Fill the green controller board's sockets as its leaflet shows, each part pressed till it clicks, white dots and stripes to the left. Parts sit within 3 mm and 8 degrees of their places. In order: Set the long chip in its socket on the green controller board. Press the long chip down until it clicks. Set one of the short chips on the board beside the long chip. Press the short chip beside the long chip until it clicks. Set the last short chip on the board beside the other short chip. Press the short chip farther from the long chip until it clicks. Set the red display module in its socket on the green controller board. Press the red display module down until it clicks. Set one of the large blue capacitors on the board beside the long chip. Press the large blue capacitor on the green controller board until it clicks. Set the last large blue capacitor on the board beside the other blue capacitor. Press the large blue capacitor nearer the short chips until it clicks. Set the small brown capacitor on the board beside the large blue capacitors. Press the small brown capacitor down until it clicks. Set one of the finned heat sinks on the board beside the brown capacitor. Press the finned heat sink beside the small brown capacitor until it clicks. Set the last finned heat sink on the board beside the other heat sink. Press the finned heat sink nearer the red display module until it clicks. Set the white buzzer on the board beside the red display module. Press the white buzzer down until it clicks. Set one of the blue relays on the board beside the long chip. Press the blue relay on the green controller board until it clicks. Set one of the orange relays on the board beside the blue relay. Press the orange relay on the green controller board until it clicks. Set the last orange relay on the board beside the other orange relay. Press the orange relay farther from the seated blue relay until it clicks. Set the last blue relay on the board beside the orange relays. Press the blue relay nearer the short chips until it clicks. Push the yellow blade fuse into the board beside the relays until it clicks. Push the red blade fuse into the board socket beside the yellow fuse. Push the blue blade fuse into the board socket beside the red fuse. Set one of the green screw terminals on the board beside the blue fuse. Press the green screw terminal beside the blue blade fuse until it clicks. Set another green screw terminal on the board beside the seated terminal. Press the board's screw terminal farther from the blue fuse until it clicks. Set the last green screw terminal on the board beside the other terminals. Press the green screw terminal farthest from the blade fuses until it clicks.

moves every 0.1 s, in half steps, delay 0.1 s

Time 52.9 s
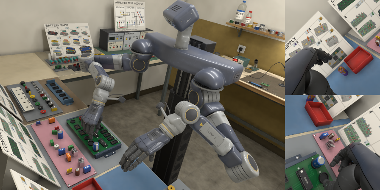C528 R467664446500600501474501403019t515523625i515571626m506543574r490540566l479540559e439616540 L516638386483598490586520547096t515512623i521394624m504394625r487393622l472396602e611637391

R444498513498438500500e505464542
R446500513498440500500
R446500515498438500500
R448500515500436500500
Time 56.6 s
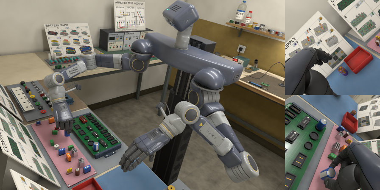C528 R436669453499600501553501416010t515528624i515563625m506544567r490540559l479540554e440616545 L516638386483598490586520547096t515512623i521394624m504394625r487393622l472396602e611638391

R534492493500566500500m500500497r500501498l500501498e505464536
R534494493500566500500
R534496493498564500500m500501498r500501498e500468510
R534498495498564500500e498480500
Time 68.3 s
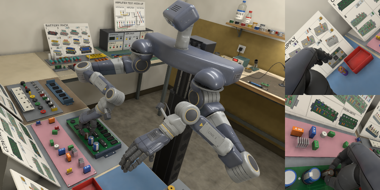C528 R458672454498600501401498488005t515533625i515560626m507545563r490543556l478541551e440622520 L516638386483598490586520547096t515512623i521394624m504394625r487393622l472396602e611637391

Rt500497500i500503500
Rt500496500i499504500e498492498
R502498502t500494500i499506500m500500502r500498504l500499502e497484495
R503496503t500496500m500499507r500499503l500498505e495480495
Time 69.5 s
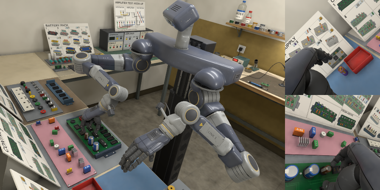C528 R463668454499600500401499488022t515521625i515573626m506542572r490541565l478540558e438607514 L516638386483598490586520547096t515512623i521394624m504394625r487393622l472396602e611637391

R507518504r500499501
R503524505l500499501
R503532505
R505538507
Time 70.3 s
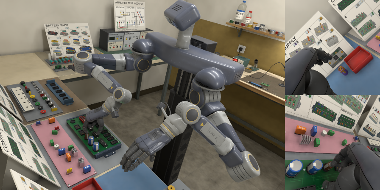C528 R465670455495600498401494489022t515521625i514572624m506543574r490540566l479539559e439606512 L517638386483598490586520547096t515512623i521394624m504394625r487393622l472396602e611637391

R505514505
R503488497t500505500i500500502e497478503
R496474471504492491500t500506500i500497501e500462492
R496466442501482494500i500495500e502468480
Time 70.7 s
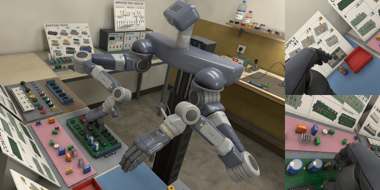C528 R465669455497600499401497488023t515521625i515574625m506543574r490540566l479539559e439604511 L516638386483598490586520547096t515512623i521394624m504394625r487393622l472396602e611637391

R495474415500474498500t500503499i500496499e509480467
R492486392500468500500t501507498i501492498m500500499r500500498l500500499e514488454
R490502383500466500500t500502499i500497499m500500501r500500499l500500501e517498450
R489514389498468500500t500505499i500495499m500500499r500500499l500500499e518508453
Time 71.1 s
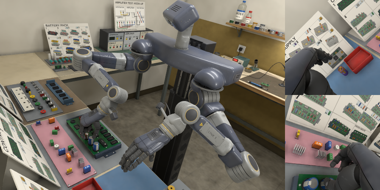C528 R464664437500600501404500471013t515528624i515568625m506543574r490540566l479539559e441599504 L516638386483598490586520547096t515512623i521394624m504394625r487393622l472396602e611637391

R492526414498476500500t501507499i501493499m500500497r500500497l500500497e516518464
R494532443498484500500t501508498i501492498l501500497e511522476
R497522475498490500500t500494501i499503501m500500502r500500502l500500501e507516487
Rt499491502m500500502r500500502l500500502e500504500
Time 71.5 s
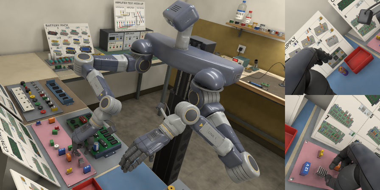C528 R462668418500600501411501455004t516534623i516562624m506543572r490540564l479539557e445602495 L516638385483598491586519547096t515512623i521394624m504394625r487393622l472396602e611637391

R499500504498500502500m500500502r500500502
Rm500500501r500500501l500500501
R502500502
hold
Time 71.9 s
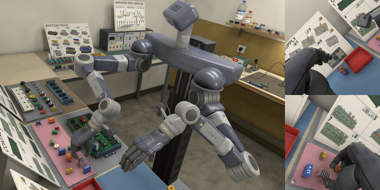C528 R462670416500600500412500452013t515527624i515566625m506543574r490540566l479539559e445602495 L516638386483598490586520547096t515512623i521394624m504394625r487393622l472396602e611637391

Ri500501500
hold
R501500504
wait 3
Re500514502
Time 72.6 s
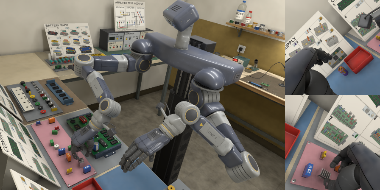C528 R462670416500600500412500452014t515526624i515567625m506543574r490540566l479539559e445603495 L516638386483598490586520547096t515512623i521394624m504394625r487393622l472396602e611637391

Re501546506
R502498502e502564511
R502500502e506568509
Re510568508
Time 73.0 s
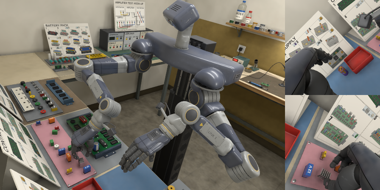C528 R462670416500600500412500452014t515526624i515567625m506543574r490540566l479539559e445610496 L516638385483598490586520547096t515512623i521394624m504394625r487393622l472396602e611637391

Re512566509
Re511544504
hold
hold
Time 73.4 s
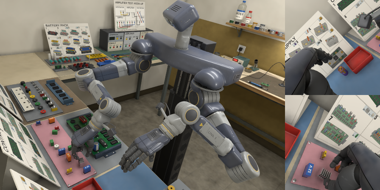C528 R462670416500600500412500452014t515526624i515567625m506543574r490540566l479539559e447623498 L516638386483598490586520547096t515512623i521394624m504394625r487393622l472396602e611637391

hold
hold
R498508502
R497518503
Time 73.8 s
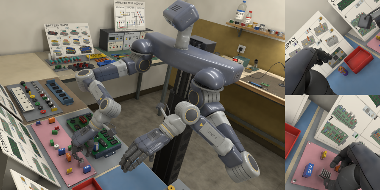C528 R462670416500600500412500452014t515526624i515567625m506543574r490540566l479539559e447623498 L516638386483598490586520547096t515512623i521394624m504394625r487393622l472396602e611637391

R499524504
R500524502t500505500i500497500
R500518502i500496500
R500512502t500505500
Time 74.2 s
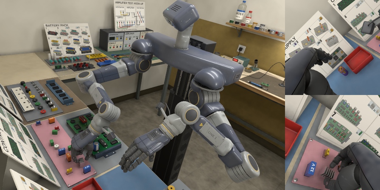C528 R462675416500600500412500452011t515528624i515566625m506543574r490540566l479539559e448626499 L516638386483598490586520547096t515512623i521394624m504394625r487393622l472396602e611637391

Rt500505500i500496500
Rt500504500i500496500
Rt500505500i500496500
R501496504t500503499i500497499
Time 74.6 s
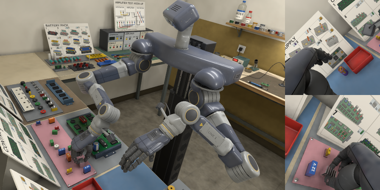C528 R462677416500600500412500452006t515533625i515563625m506543574r490540566l479539559e448627499 L516638386483598490586520547096t515512623i521394624m504394625r487393622l472396602e611637391

R500478508500498500500t501507497i501493497m500500498r500501498l500500498
R496456518t501511496i502489496m500500497r500500497l501500497
R489442543500496500500m500500497e476476534
R485438568500490500500m500500497r500500497l501501497e468474563
